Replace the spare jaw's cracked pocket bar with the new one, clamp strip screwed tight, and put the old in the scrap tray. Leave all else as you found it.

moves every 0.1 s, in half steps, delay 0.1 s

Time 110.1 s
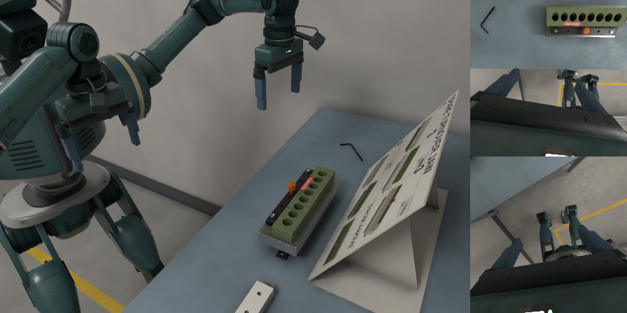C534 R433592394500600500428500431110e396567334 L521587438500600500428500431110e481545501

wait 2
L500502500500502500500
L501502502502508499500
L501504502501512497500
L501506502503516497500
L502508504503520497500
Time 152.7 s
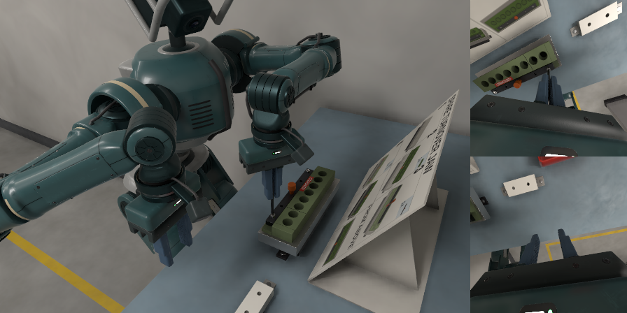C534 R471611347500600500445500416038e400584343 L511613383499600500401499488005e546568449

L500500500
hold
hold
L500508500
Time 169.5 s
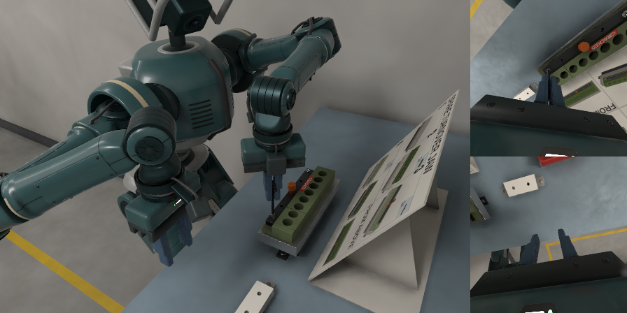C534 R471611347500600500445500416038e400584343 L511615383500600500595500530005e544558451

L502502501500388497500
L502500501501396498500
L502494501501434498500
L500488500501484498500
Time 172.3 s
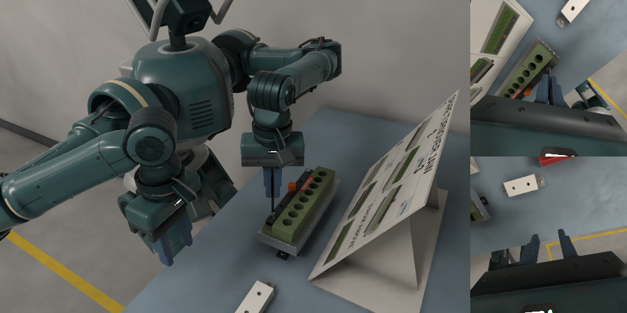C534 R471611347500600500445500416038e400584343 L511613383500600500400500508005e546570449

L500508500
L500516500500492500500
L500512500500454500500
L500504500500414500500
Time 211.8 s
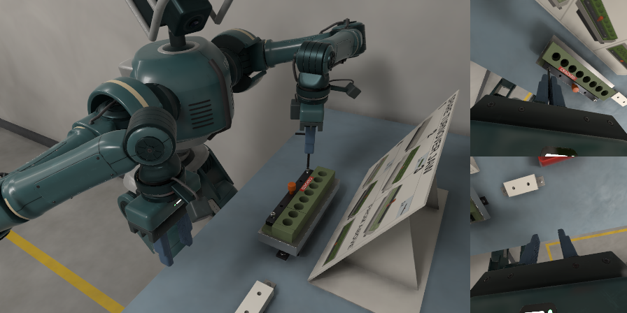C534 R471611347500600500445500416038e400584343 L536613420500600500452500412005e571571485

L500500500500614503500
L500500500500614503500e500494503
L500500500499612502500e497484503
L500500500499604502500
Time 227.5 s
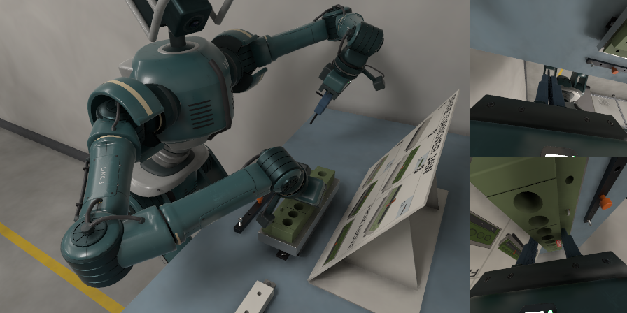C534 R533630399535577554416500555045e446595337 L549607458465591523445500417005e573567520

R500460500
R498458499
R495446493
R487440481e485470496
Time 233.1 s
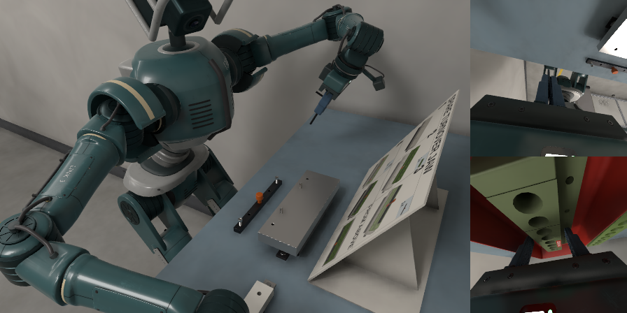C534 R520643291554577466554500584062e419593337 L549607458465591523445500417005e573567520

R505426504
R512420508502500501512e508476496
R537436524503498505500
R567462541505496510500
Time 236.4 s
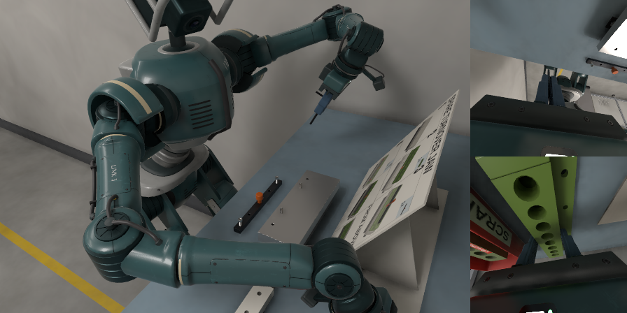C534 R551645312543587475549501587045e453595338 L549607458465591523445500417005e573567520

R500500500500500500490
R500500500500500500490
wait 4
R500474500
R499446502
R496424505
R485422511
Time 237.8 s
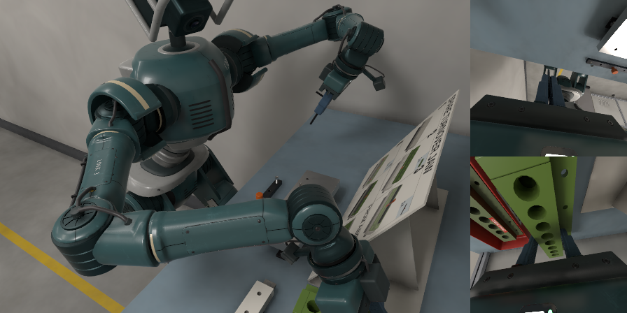C534 R540624320544586475549501587045e441588335 L549607458465591523445500417005e573567520

R416480568
R415480567
R415478567
R416478568502498501500
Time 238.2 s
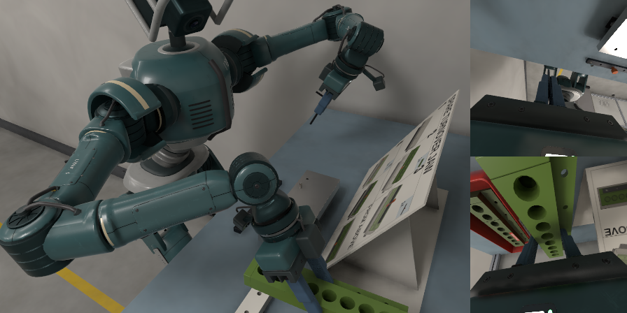C534 R520619336544586475549500587045e424586336 L549607458465591523445500416005e573567520

R417478566
R416480568
R423482566
R433484567
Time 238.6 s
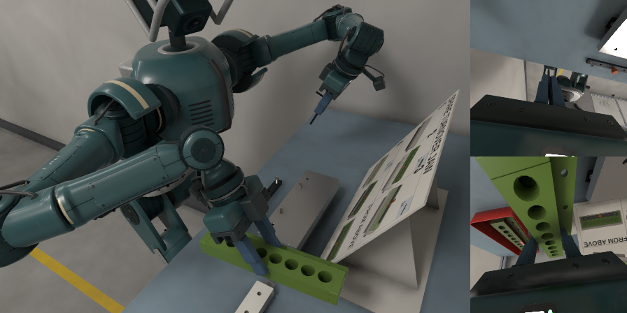C534 R504615349544586475548500587045e410585339 L549607458465591523445500416005e573567520

R453488568500496503500
R476492569500486506500
R506498570502460510500e528490492
R527502573503434515500e547490485
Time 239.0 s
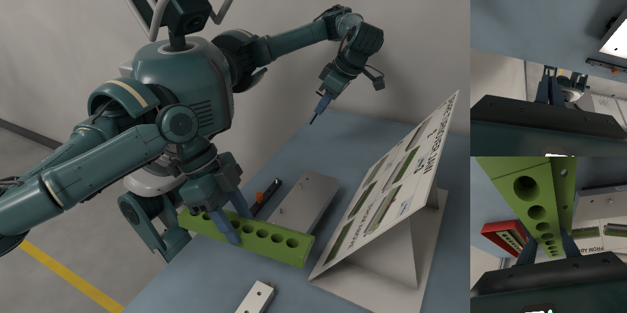C534 R498614364543588482535502594045e409583339 L549607458465591523445500417005e573567520

R550506574504420514500
R569510577507416511500
R580512576506418505500
R583512576506418500500
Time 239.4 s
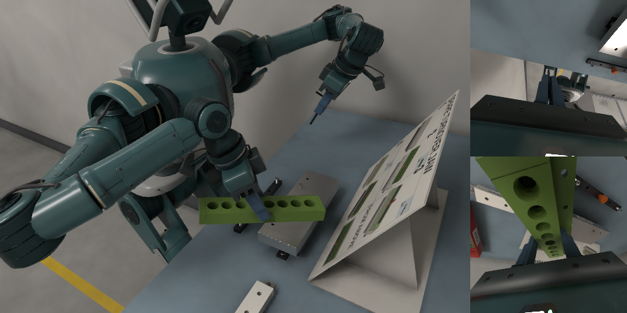C534 R512616380537592510475499597045e429584335 L549607458465591523445500417005e573567520

R581512574508418494500
R580510573510420488500e591520507
R569512561510432485500
R555516549509446487500
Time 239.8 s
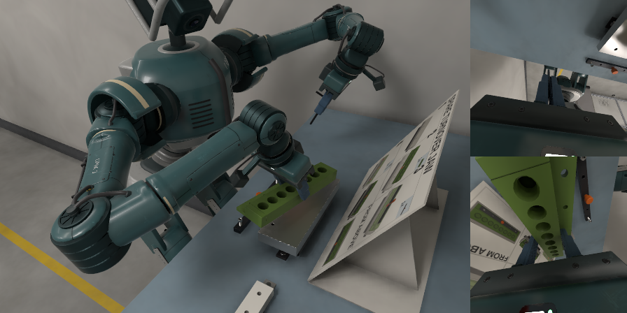C534 R528619395530588536425498566045e450588337 L549607458465591523445500417005e573567520

R532526527505468491500
R511530509
R500520500
hold
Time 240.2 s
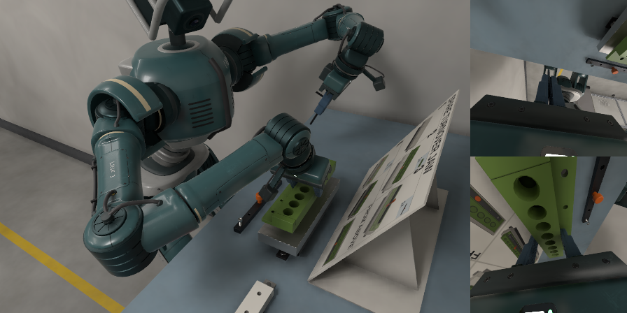C534 R533625399527587542417500555045e454593338 L549607458465591523445500417005e573567520

hold
R500498500
hold
R500502500
R501508498
R501510498
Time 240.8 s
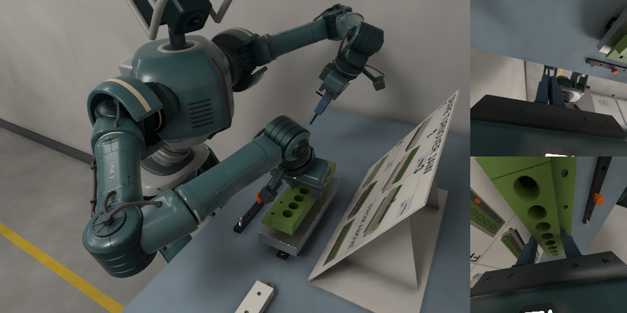C534 R533625399527587542417500555045e454593338 L549607458465591523445500417005e573567520

R500510500
R500510500
R500510500
R500510500
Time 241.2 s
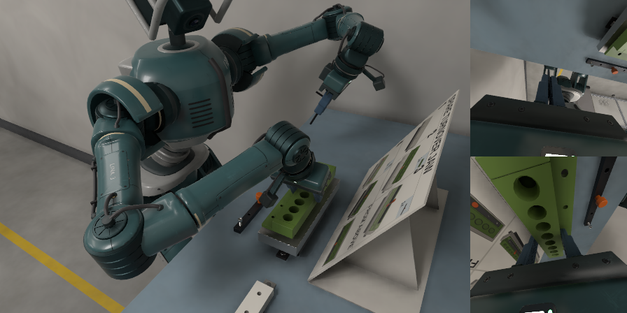C534 R533628399527587542417500555045e454594338 L549607458465591523445500417005e573567520

R498510499
R498508499
R500508500
R500506500
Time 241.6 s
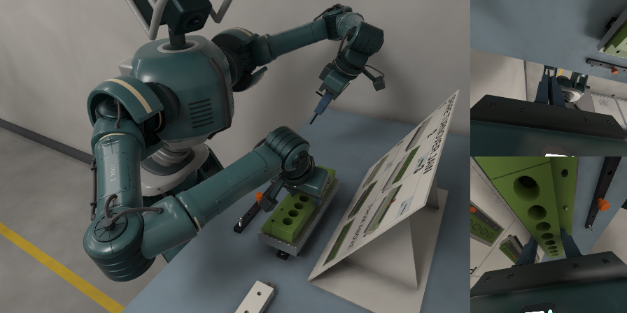C534 R533630399528587542417500555045e453595338 L549607458465591523445500417005e573567520

R500504500
hold
hold
R500498500500500500500
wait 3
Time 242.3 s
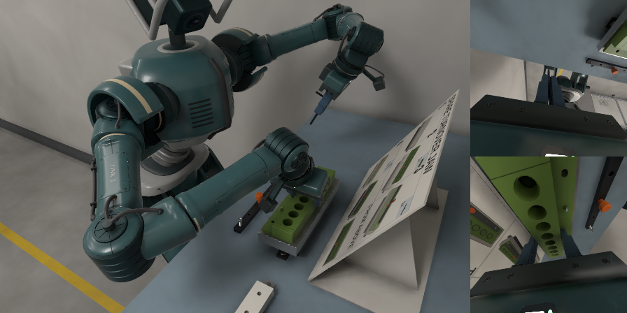C534 R533631399528587542417500555045e453595338 L549607458465591523445500417005e573567520

R500500500500500500515
hold
hold
hold
hold
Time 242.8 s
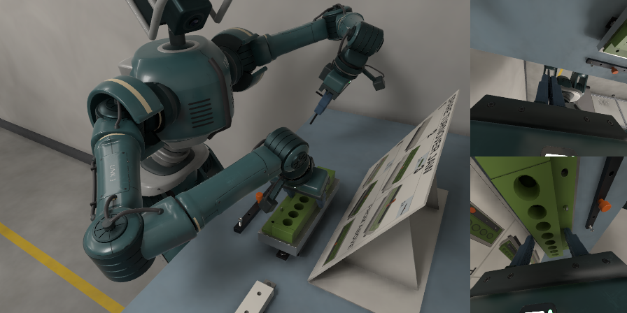C534 R533630399528587542417500555060e453595338 L549607458465591523445500417005e573567520

hold
R500478500502500501500
R500452500502500501478
R496440505498496499500
R489440509493486496500
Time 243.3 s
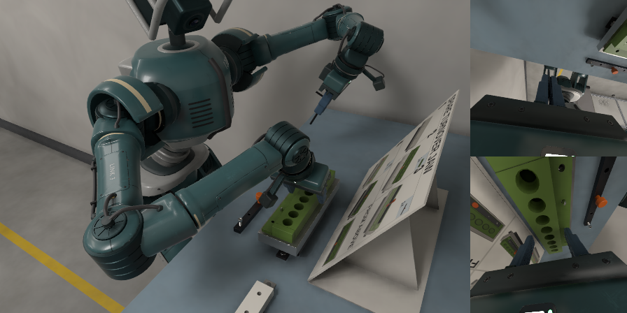C534 R533624399528586542417500555060e454592338 L549607458465591523445500417005e573567520

R474460518477460491500
R460482526461432488500
R451496530455418488500
R450502531458416491500
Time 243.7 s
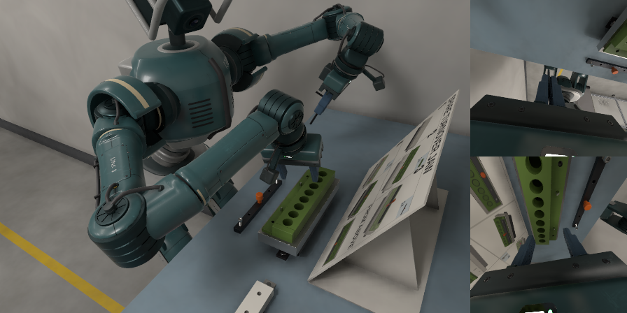C534 R525617404519594530402517511043e460586339 L549607458465591523445500417005e573567520

R450502531461414496500e540472515 Le500500500
R450502531463412500500e547472519
R452502532468412504500e552476526
R453508531471414507500e550480527
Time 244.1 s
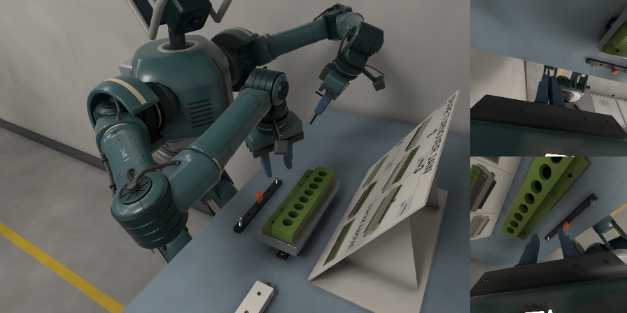C534 R515617411509599513413514452038e470581343 L549607458465591523445500417005e573566520

R462520523477430509500
R474534515485450508500
R485554508493474505500
R493566505
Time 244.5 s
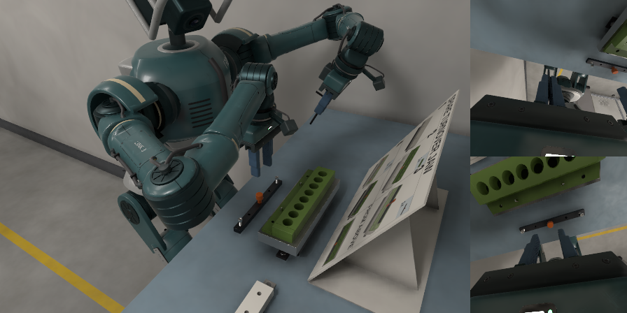C534 R508623415500600500444500417038e476582347 L549607458465591523445500416005e573567520

R499562502
R500550500
R500528500500500500500
hold
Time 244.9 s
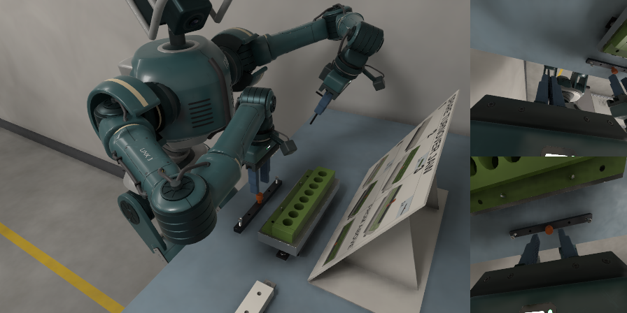C534 R507635415500600500445500417038e476589347 L549607458465591523445500417005e573567520

hold
hold
R498518499
R498534499
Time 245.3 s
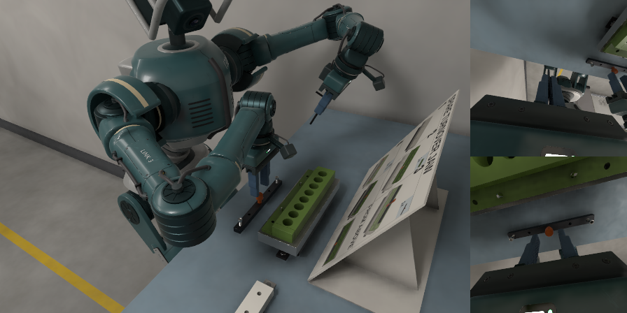C534 R507637415500600500445500416038e476589347 L549607458465591523445500417005e573567520

R498536499
R500530500
R500518500
hold
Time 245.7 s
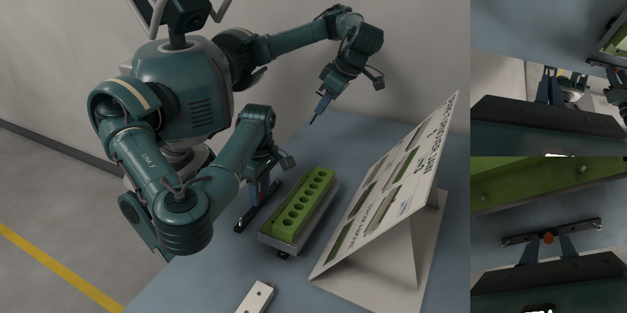C534 R507643415500600500445500416038e475593347 L549607458465591523445500417005e573567520

hold
R500500500500500500462
hold
hold
hold
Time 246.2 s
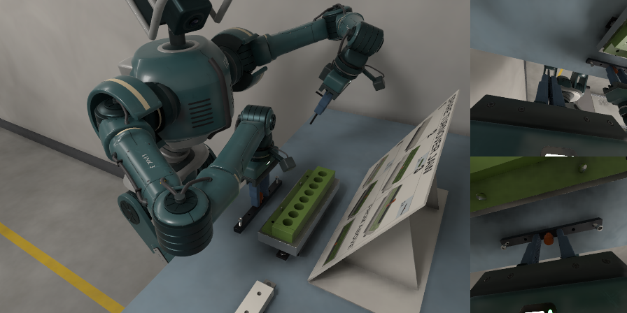C534 R507643415500600500445500416019e475593347 L549607458465591523445500417005e573567520

hold
hold
hold
hold
R500474500
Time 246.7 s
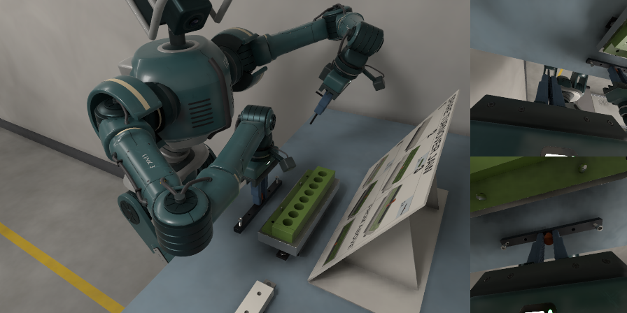C534 R507643415500600500445500416017e475593347 L549607458465591523445500417005e573567520

R500444500
R500422500
R503414500
R510418495
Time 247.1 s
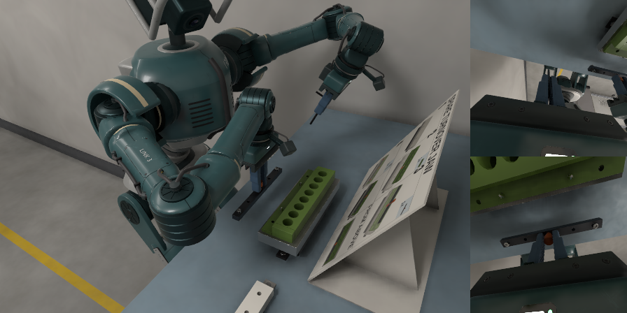C534 R508626415500600500445500416017e476585347 L549607458465591523445500417005e573567520

R522432487e496442499
R546456471e490448497
R567476455e494472500
R569492453
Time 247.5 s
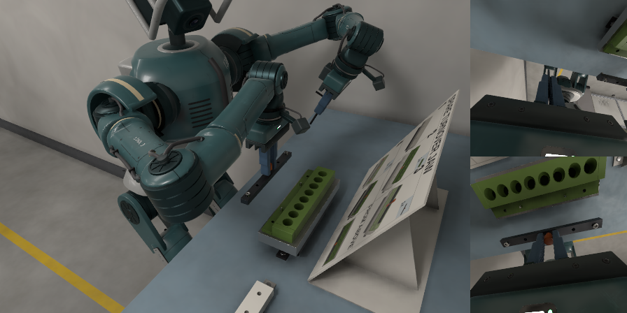C534 R519618408500600500445500416017e475576347 L549607458465591523445500417005e573567520

R559504461
R535518477
R512526492
R501518498
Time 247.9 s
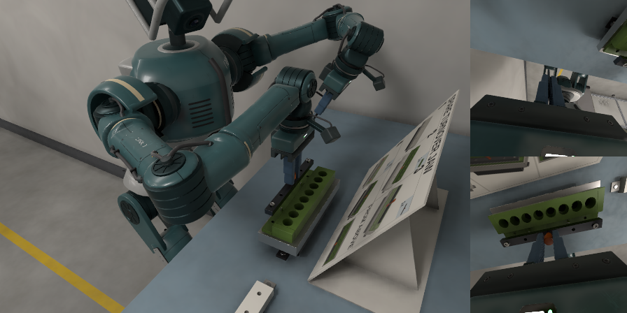C534 R525622403500600500445500416017e476578347 L549607458465591523445500417005e573567520

hold
hold
hold
R500500500499500502500
R502506501
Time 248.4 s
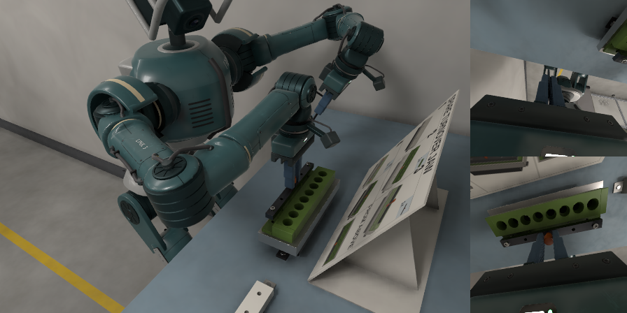C534 R525623403500600499445499416017e476579347 L549607458465591523445500417005e573567520

R502510501
R502510501
R500508500
R500508500
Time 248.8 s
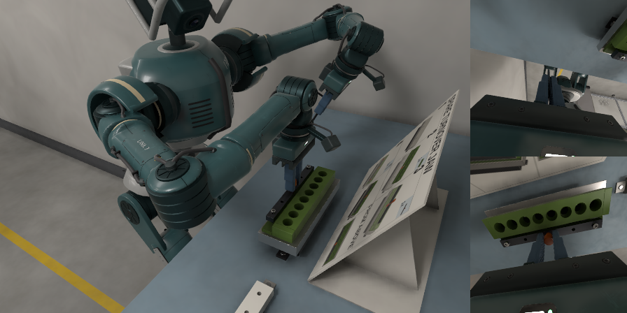C534 R525625404499600499445499416017e476580347 L549607458465591523445500417005e573567520

R500508500
R499510502
R499510502
R500508500499500502500
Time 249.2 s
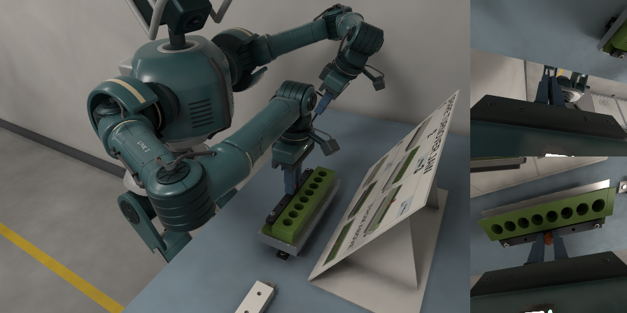C534 R525628404500600499445499416017e476581347 L549607458465591523445500417005e573567520

hold
hold
R500498500500500500500
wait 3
R500500500500500500514
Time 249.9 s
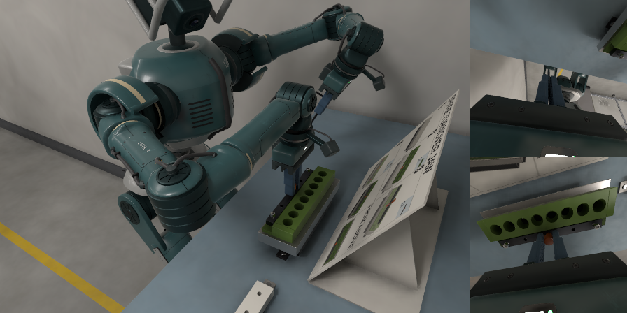C534 R525628403499600499445499416017e476581347 L549607458465591523445500417005e573567520

R500500500500500500513
hold
hold
hold
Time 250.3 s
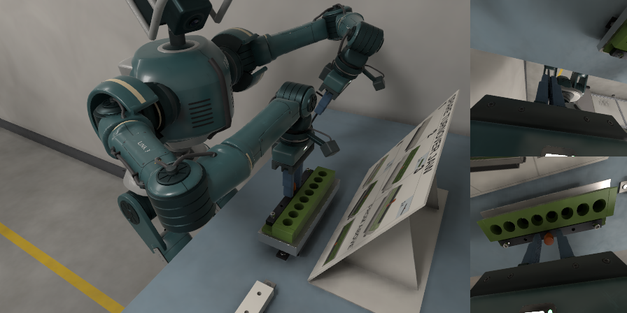C534 R525628403499600499445499416030e476581347 L549607458465591523445500417005e573567520

hold
R500476500 L492500485506478492500
R498454499 L482500466514454483500
R485448484 L475498450521434476500
R464456465e456464478 L469498437523420473500e490454444
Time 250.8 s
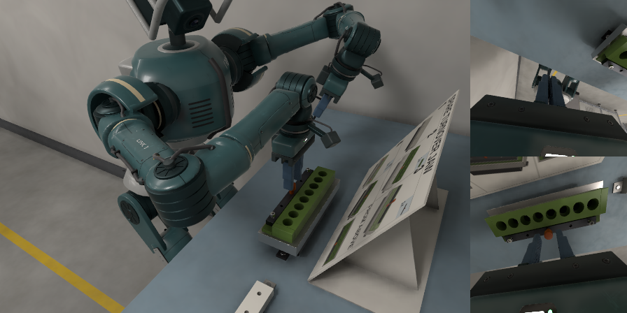C534 R524620402499600499445499416030e475578346 L546607452468592521473513404005e573563514

R441472440e419466463 L466498432523412470500e484448442
R420486421e388488455 L466496432523406470500e480448441
R412492412e375508459 L466496432519406471500e475450440
R412494412e368514470 L466498432518406473500e470450440
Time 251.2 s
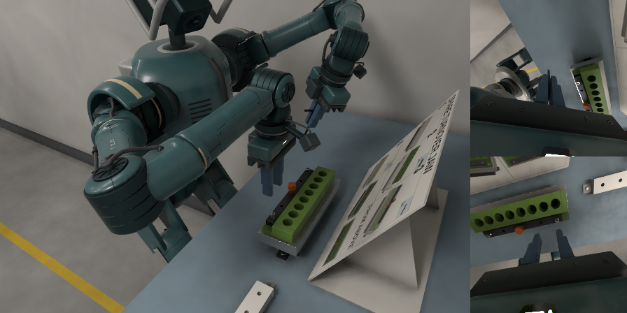C534 R506615384500600499445499416030e452574338 L537606435475595517551528418005e569552501

R412494412502500501500e365514483 L466498432518404473500
R413494413 L466498432515404473500
R412494412 L466498432514404475500
R413494413500500500500 L466498432511404478500
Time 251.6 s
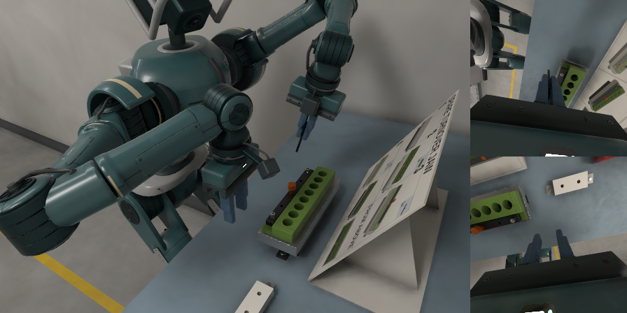C534 R490614367500600500445500416030e423578336 L531606422481597513592522468005e560541487

R418494417 L466496432509404477500e440456441
R426494424 L466496432508402478500e431456442
R443496441 L466496432507402480500e427464444
R463496460 L468498433504404483500e426472445
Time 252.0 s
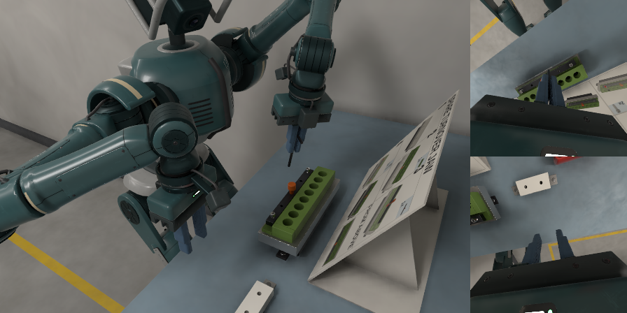C534 R474613351500600500445500416030e402581343 L523605407488599508591508540005e545533474

R481498479 L468498433501404483500
L466496432501402483500
L466496432500400484500e439502448
L468498433498404487500e470524451
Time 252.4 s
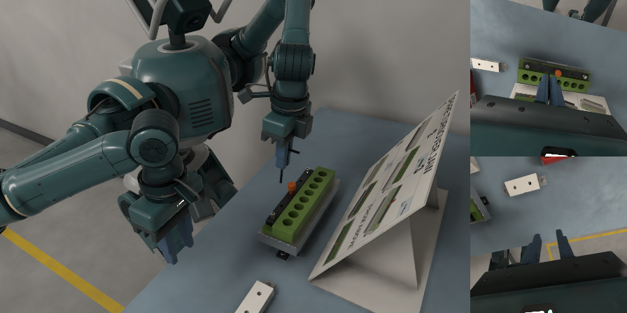C534 R471613348500600500445500417030e399582344 L515604390496600503533499595005e530530462

L474502444496418489500e482528459
L480506459496436492500e489526467
L487518476498464496500e505526478
L496526492498488499500e516524487
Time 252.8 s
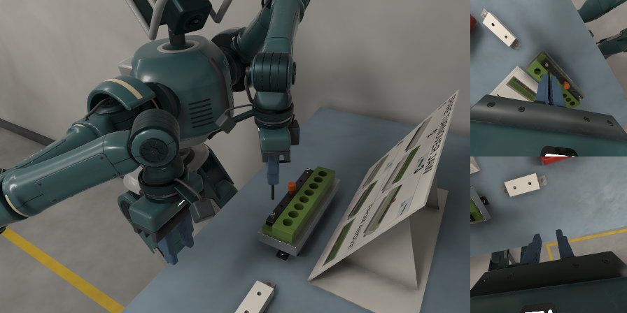C534 R471613348500600499445500417030e399582344 L511606383500600500495500600005e528536454

L500520500e514514496
hold
hold
hold
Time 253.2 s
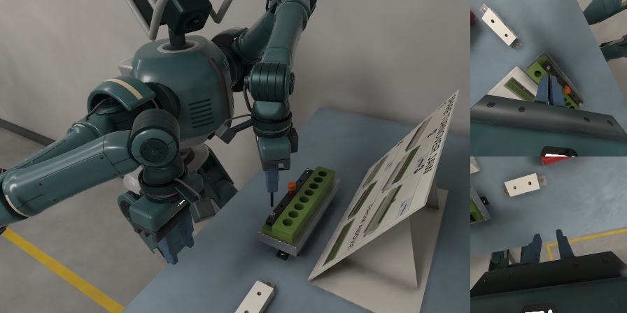C534 R471613348500600499445500417030e400582344 L511609383500600500494500600005e529538454

L501508498500492500500
L501516498500482500500
L500520500500480500500
L502518501501482498500e505508497
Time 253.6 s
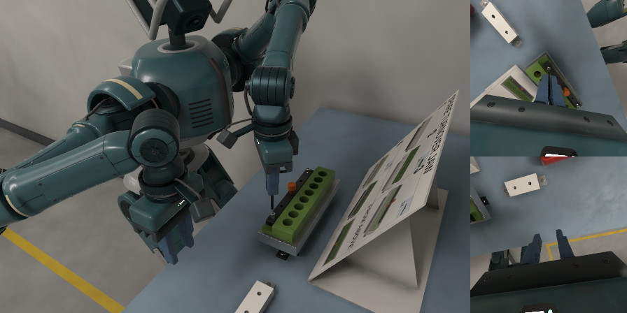C534 R471613348500600500445500417030e400582344 L511612383500600500484500599005e529538453

hold
L501502498
hold
hold
L499508502
